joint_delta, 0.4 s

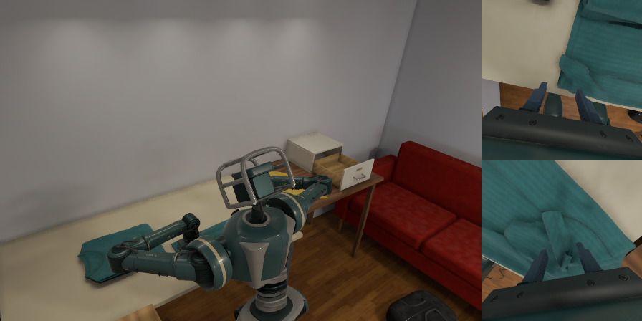R joints 78 89 -87 120 -94 82 -12, 339 -403 857, 0 1 -100, 67 -74 -1, 55. L joints 80 37 -88 133 -98 93 86, 297 98 873, 1 0 -100, -17 -99 0, 55. Torso joints 336. Base. Camera -593 745 1944, 61 -64 -46, -70 -71 5

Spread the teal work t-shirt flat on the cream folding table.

R469497480480472453483479 B500500500
